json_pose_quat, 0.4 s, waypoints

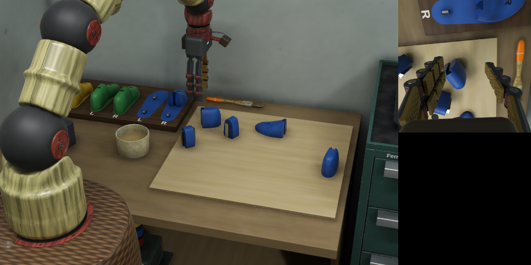R 769 -111 895, 0 1 -100, 100 -6 0, 66. Base. Camera -885 -600 1822, 81 24 -53, 27 -96 -2
{"arm": {"position": [0.769, -0.111, 0.895], "rotation": [0.002, -0.730, -0.684, -0.003], "gripper": 0.066}, "base": [0.000, 0.000, 0.000]}

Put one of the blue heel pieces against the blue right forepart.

{"arm": {"position": [0.750, -0.144, 0.889], "rotation": [0.000, -0.551, -0.835, -0.002]}}
